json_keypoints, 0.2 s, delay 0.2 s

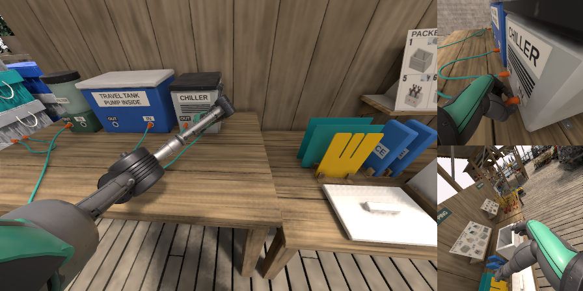R 328 -397 529, 92 -1 -39, -5 -100 -7, 96, tips 15 -12 123, 21 106 124, 4 106 125, -13 107 122, -28 104 102. L 702 318 66, 57 16 -81, 28 -96 1, 4, tips 15 -35 123, 15 -62 125, 7 -46 62, -10 -43 55, -22 -42 51. Base. Head 20 30. Camera 155 32 424, 73 30 -62, 34 -94 -5
{"right": {"points": [217.4, -394.9, 576.0, 330.6, -338.9, 533.4, 325.2, -454.4, 525.0], "thumb": [14.9, -12.0, 123.1], "index": [21.1, 105.6, 124.2], "middle": [3.9, 106.3, 125.3], "ring": [-12.5, 106.7, 121.6], "little": [-28.1, 104.4, 102.2]}, "left": {"points": [634.2, 299.0, 162.8, 705.4, 306.3, 65.7, 698.8, 329.2, 65.6], "thumb": [15.0, -34.9, 123.4], "index": [15.3, -62.2, 124.9], "middle": [6.8, -45.5, 62.4], "ring": [-10.3, -42.9, 55.5], "little": [-22.1, -41.8, 50.6]}, "base": [0.0, 0.0, 0.000], "head": [0.351, 0.519]}

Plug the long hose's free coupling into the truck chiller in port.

{"right": {"points": [219.0, -395.3, 575.6, 332.1, -339.2, 532.9, 326.7, -454.8, 524.4]}, "left": {"points": [625.7, 297.2, 159.2, 701.0, 304.3, 65.0, 693.4, 330.7, 65.0], "thumb": [14.3, -31.8, 123.7], "index": [15.0, -64.6, 124.5], "middle": [5.9, -45.3, 62.0], "ring": [-10.4, -42.9, 55.2], "little": [-22.2, -41.7, 50.9]}, "base": [0.4, 0.0, -0.001]}
